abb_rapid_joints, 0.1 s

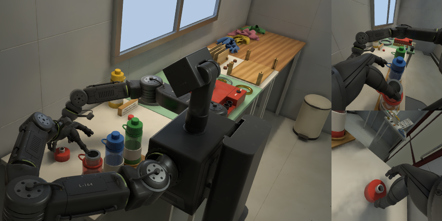R joints 87 16 -96 68 114 -53 -43, 576 37 863, 1 0 -100, 9 100 0, 69, tips 12 -1 104, 20 80 105, 5 80 105, -8 34 55, -18 33 50. L joints 114 66 -109 118 149 -55 -5, 368 118 1030, -59 -42 -69, -58 81 0, 81, tips 13 8 104, 20 -87 105, 6 -86 105, -8 -34 56, -18 -33 50. Torso joints 635. Base. Camera -254 817 1736, 39 -77 -51, -85 -52 13
T_ROB_R: MoveAbsJ [87.2,16.5,-95.8,67.5,114.4,-52.8,-43.3], vmax, fine, tool0;
T_ROB_R: g_MoveTo 68.7;
T_ROB_R: Set_thumb [12.3,-1.4,104.3];
T_ROB_R: Set_index [19.9,79.7,105.0];
T_ROB_R: Set_middle [5.1,80.0,105.2];
T_ROB_R: Set_ring [-8.1,33.9,55.0];
T_ROB_R: Set_little [-18.0,32.8,49.7];
T_ROB_L: MoveAbsJ [113.9,66.2,-108.6,118.1,148.8,-55.1,-4.9], vmax, fine, tool0;
T_ROB_L: g_MoveTo 80.6;
T_ROB_L: Set_thumb [12.5,8.1,104.0];
T_ROB_L: Set_index [19.8,-86.8,105.1];
T_ROB_L: Set_middle [5.8,-86.2,105.2];
T_ROB_L: Set_ring [-8.2,-33.6,55.6];
T_ROB_L: Set_little [-18.0,-33.0,50.0];
Set_torso [634.6];
Set_base [0.0,0.0,0.0];

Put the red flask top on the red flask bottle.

T_ROB_R: g_MoveTo 68.6;
T_ROB_R: Set_thumb [12.4,-1.2,104.3];
T_ROB_R: Set_index [19.8,79.9,105.0];
T_ROB_R: Set_middle [5.1,79.8,105.1];
T_ROB_R: Set_ring [-8.1,33.8,54.4];
T_ROB_R: Set_little [-17.4,33.0,49.0];
T_ROB_L: MoveAbsJ [109.8,72.3,-109.4,118.0,152.5,-53.1,-5.4], vmax, fine, tool0;
T_ROB_L: Set_thumb [12.6,8.1,104.2];
T_ROB_L: Set_index [19.7,-86.9,105.5];
T_ROB_L: Set_middle [5.7,-86.4,105.2];
T_ROB_L: Set_ring [-8.3,-33.4,55.2];
T_ROB_L: Set_little [-17.8,-33.1,50.1];
